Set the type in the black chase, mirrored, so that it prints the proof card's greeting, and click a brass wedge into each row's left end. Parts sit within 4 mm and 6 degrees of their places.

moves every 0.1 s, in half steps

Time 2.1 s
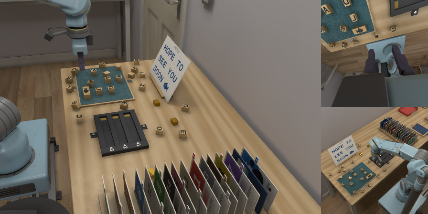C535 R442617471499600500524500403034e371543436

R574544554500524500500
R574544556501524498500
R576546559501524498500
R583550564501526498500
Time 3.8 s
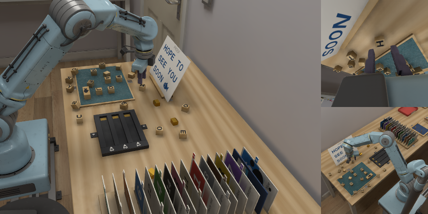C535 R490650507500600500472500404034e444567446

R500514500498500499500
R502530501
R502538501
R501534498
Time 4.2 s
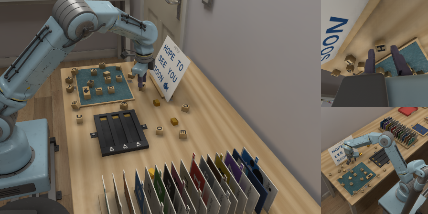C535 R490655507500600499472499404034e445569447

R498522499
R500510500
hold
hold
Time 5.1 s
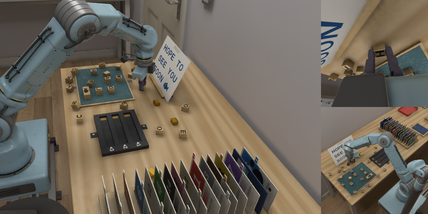C535 R490659507500600499472500404024e446570448

hold
hold
R500498500500500500494
R500480500
R499460497501496498500
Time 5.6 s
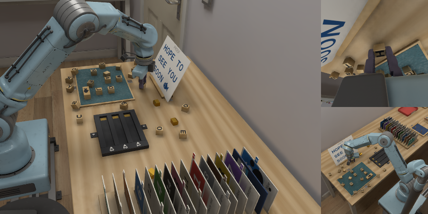C535 R490656507500600500473500404023e446570448

R498444481501484498500e481478474
R497440459500470500500e478472457
R497456428499448502500e477470439
R496474403498428499500e475470425
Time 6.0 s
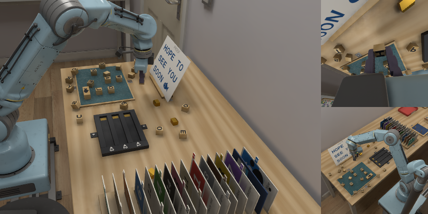C535 R489645498500600500496500400023e441564439

R498492389498420499500
R497500391499418502500
R495502390499416502500
R496500388498416499500
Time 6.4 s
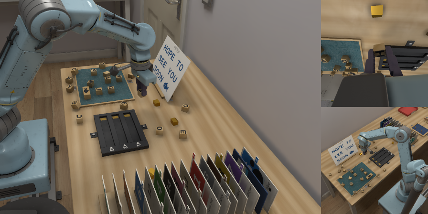C535 R488644474500600500555500416023e435559421

R495500390498416499500e471490423
R495502395497418501500e474496422
R496502393499420502500
R497500395499422502500
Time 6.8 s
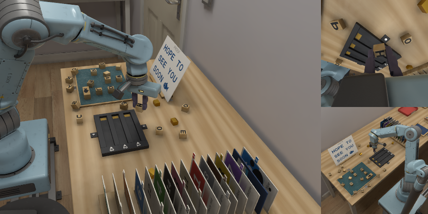C535 R487644447500600500596500471023e428557405

R496502393500420500500
R496508399500424500500
R496516412499434502500e483516437
R498524442497454501500e496518452
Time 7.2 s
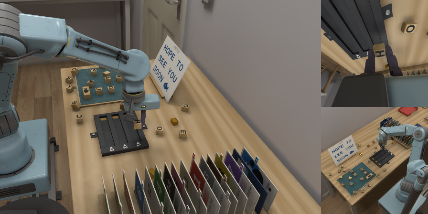C535 R486647426500600500597500523023e422559390

R500528467498474499500e504516471
R501522487500488500500e506510487
hold
R500500500
hold
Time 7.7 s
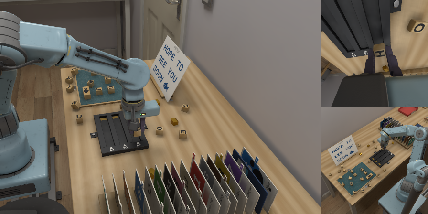C535 R486650424500600500595500531023e423562386

hold
R500510500
R498520499500498500500
R498526499
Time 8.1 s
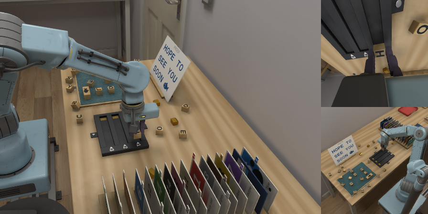C535 R486652424500600500595500532023e424562386

R500524500
R500518500
R501512498
R502506496
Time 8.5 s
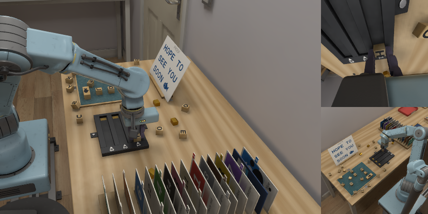C535 R486657423500600500595500532023e426564385

hold
hold
hold
R500500500500500500510
R500500500500500500507
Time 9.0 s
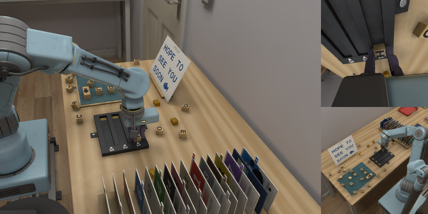C535 R486657423500600500595500532029e426564385

hold
hold
R500494500
R498480499
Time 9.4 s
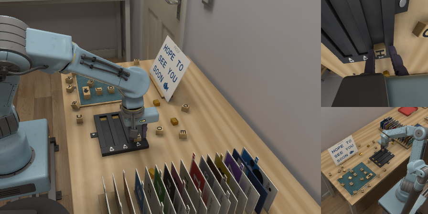C535 R486656423500600500595500532030e426564385

R509468509500508500504
R535464529500520500500
R558474546500530500500
R574490556501536498500e566526534
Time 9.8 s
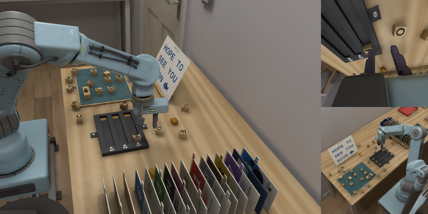C535 R495649430500600500599500515034e429563390

R567508550501534498500
R542520533500522500500
R518516515500510500500
R507508503
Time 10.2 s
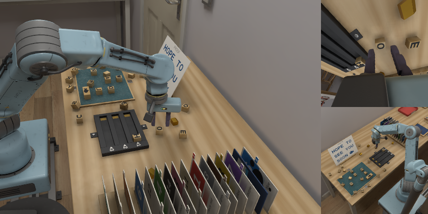C535 R503652436500600500600500501034e440568395

hold
hold
hold
hold
R500512500500498500500
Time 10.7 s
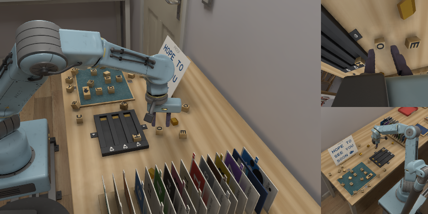C535 R503653436500600500600500501034e440569395

R500524500500496500500
R500526500
R500520500
R500514500
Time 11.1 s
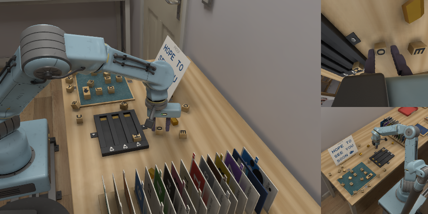C535 R503657436500600500600500503034e442571395

R500508500
hold
R500502500
hold
hold
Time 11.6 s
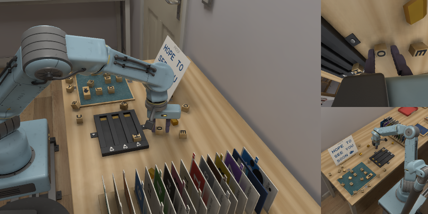C535 R503659436500600500600500503034e442571394

R500500500500500500485
hold
hold
hold
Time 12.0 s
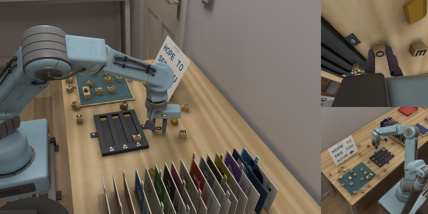C535 R503659436500600500600500503023e442571394

R500496500
R498480499500500500494
R495462498500498500500
R476448491500490500500
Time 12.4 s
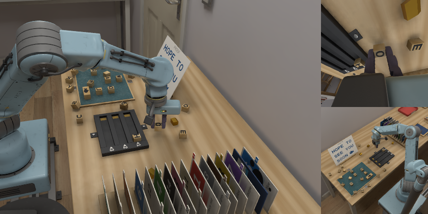C535 R502653436500600500600500504023e440569395

R454448481500478500500
R426468470500468500500e430462475
R418498467499464502500e433472469
R439516474499472502500e458486476
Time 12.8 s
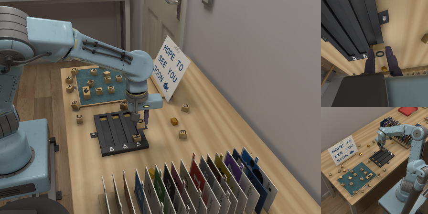C535 R487648429500600500596500527023e426561391

R466522487500484500500
R487518494
R496506498
hold
hold
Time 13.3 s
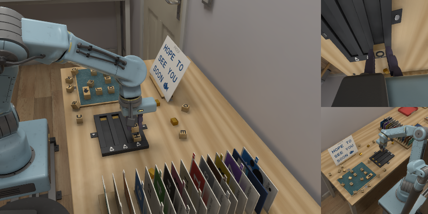C535 R484651428500600500595500532023e423561389

hold
R501510498499500502500
R503520499
R503526499
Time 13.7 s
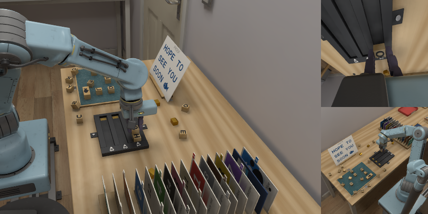C535 R484653428499600500595501532023e425561388

R501524498
R501516498
R502510496
R502506496
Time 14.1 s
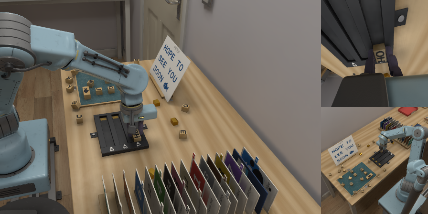C535 R484657428499600500595501532023e427563388

hold
hold
R501502498500500500510
R501502498500500500507
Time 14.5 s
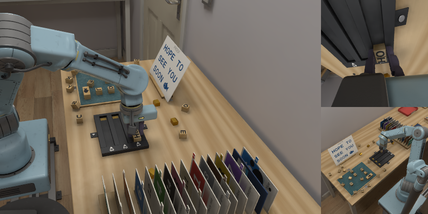C535 R484657428499600500595501532030e427563387

R500500500
hold
R500498500
R498488499
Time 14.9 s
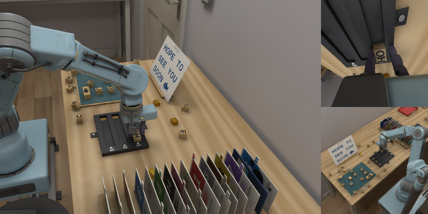C535 R484657428499600500595501532030e427563387

R497474503500502500504
R489464524500512500500
R484460550500524500500
R474472581500538500500e492476551
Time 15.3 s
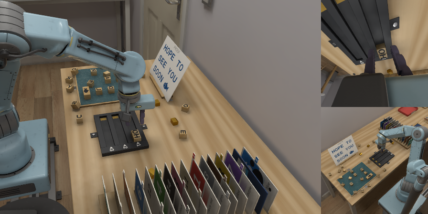C535 R482650433500600500597500523034e423559392

R465488605500552500500e503480565
R463498615500556500500e509482572
R465500616501556498500e512486576
R467506606501552498500e514492570
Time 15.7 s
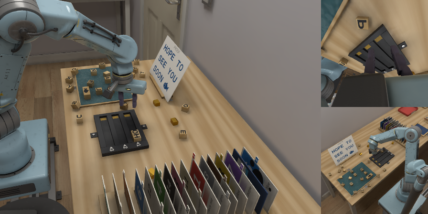C535 R475648457500600500598500482034e425555408

R471512588500544500500e515498558
R481520557502530501500
R490522531500516500500
R497516512500508500500
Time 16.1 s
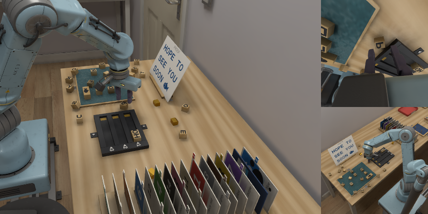C535 R470652471500600499591500459034e428555417

hold
R500500500
hold
hold
hold
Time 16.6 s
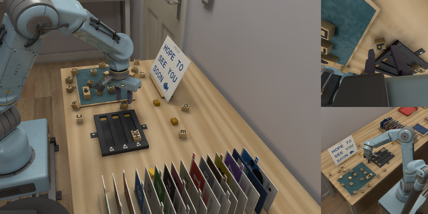C535 R470653471500600500591500458034e429556417

R500510500500498500500
R500522500
R502524501500498500500
R502518501
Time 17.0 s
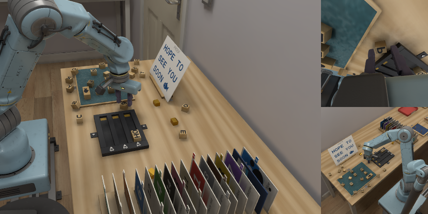C535 R470656472500600500591500459034e431557418

R500514500
R500508500
hold
hold
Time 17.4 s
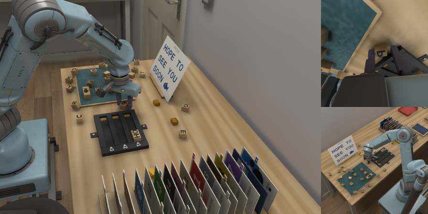C535 R471658472500600500591500460034e432558418

R500500500500500500485
hold
hold
hold
